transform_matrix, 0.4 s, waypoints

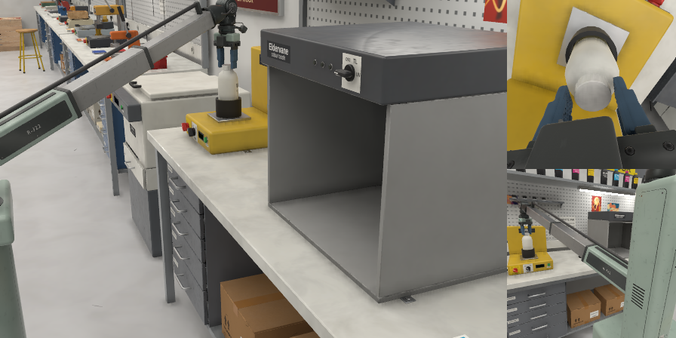R 990 411 305, -1 0 -100, -54 84 0, 52. Camera 219 -1787 662, 35 88 -32, 93 -37 -1
matrix: -0.841 -0.540 -0.006 0.990 -0.540 0.841 0.001 0.411 0.005 0.004 -1.000 0.305; gripper: 0.052

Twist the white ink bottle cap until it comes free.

matrix: -0.841 -0.540 -0.007 0.989 -0.540 0.841 0.001 0.410 0.005 0.005 -1.000 0.299; gripper: 0.003
